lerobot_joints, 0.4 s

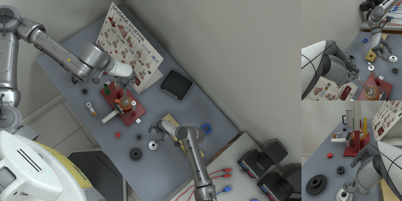R joints 43 54 -60 103 113 -60 -23, 466 -142 77, -58 19 -79, 31 95 0, 28, tips 14 20 134, 16 82 135, 7 47 81, -11 44 72. L joints 69 66 -67 138 66 -55 51, 509 82 308, -12 -12 -99, -70 71 0, 0, tips 18 -44 134, 26 -53 136, 7 -54 135, -11 -45 66. Torso joints 742. Base. Camera 235 -211 1340, 27 15 -95, 65 -76 7
{"right_j1.pos": 42.9, "right_j2.pos": 53.8, "right_j3.pos": -59.6, "right_j4.pos": 102.9, "right_j5.pos": 113.1, "right_j6.pos": -59.5, "right_j7.pos": -22.5, "right_grip.pos": 27, "right_thumb_x.pos": 13.6, "right_thumb_y.pos": 20.2, "right_thumb_z.pos": 134.0, "right_index_x.pos": 16.3, "right_index_y.pos": 81.6, "right_index_z.pos": 135.4, "right_middle_x.pos": 7.0, "right_middle_y.pos": 47.3, "right_middle_z.pos": 80.5, "right_ring_x.pos": -10.8, "right_ring_y.pos": 43.8, "right_ring_z.pos": 71.6, "left_j1.pos": 68.7, "left_j2.pos": 66.1, "left_j3.pos": -66.8, "left_j4.pos": 138.1, "left_j5.pos": 66.0, "left_j6.pos": -54.7, "left_j7.pos": 51.1, "left_grip.pos": 0, "left_thumb_x.pos": 17.6, "left_thumb_y.pos": -44.4, "left_thumb_z.pos": 133.9, "left_index_x.pos": 25.8, "left_index_y.pos": -53.4, "left_index_z.pos": 135.5, "left_middle_x.pos": 6.9, "left_middle_y.pos": -53.7, "left_middle_z.pos": 134.6, "left_ring_x.pos": -10.9, "left_ring_y.pos": -44.5, "left_ring_z.pos": 65.9, "t1.pos": 742.0, "forward.pos": 0.0, "left.pos": 0.0, "turn_left.pos": 0.0}

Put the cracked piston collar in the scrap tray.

{"right_j1.pos": 54.0, "right_j2.pos": 44.0, "right_j3.pos": -60.3, "right_j4.pos": 93.7, "right_j5.pos": 115.8, "right_j6.pos": -66.7, "right_j7.pos": -20.7, "right_grip.pos": 40, "right_thumb_x.pos": 12.6, "right_thumb_y.pos": 11.1, "right_thumb_z.pos": 134.0, "right_index_x.pos": 16.3, "right_index_y.pos": 90.6, "right_index_z.pos": 135.4, "right_middle_x.pos": 7.0, "right_middle_y.pos": 47.4, "right_middle_z.pos": 80.7, "right_ring_x.pos": -10.8, "right_ring_y.pos": 44.0, "right_ring_z.pos": 70.9, "left_j1.pos": 68.6, "left_j2.pos": 66.1, "left_j3.pos": -66.8, "left_j4.pos": 138.2, "left_j5.pos": 66.0, "left_j6.pos": -54.7, "left_j7.pos": 51.1, "left_grip.pos": 0, "left_thumb_x.pos": 17.6, "left_thumb_y.pos": -51.3, "left_thumb_z.pos": 131.7, "left_index_x.pos": 24.4, "left_index_y.pos": -49.0, "left_index_z.pos": 134.1, "left_middle_x.pos": 6.7, "left_middle_y.pos": -51.5, "left_middle_z.pos": 133.6, "left_ring_x.pos": -10.9, "left_ring_y.pos": -44.5, "left_ring_z.pos": 66.0, "t1.pos": 740.1, "forward.pos": 0.2, "left.pos": 0.0, "turn_left.pos": 0.0}
